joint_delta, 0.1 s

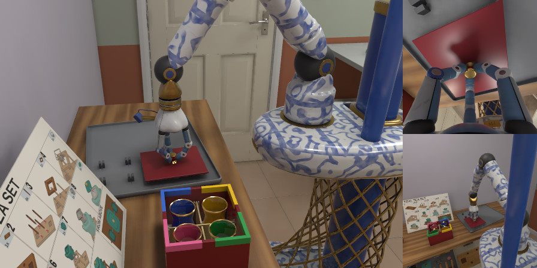R joints -14 33 -8 114 8 34 136, 474 60 47, 0 0 -100, -70 -72 0, 17, tips 0 -16 146, 15 9 146, -14 8 146. Torso joints 584. Base. Camera 513 977 584, -12 -88 -46, -99 13 0

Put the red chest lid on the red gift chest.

R492465492495493540503485t500518490i477486485m520488487 B500500500
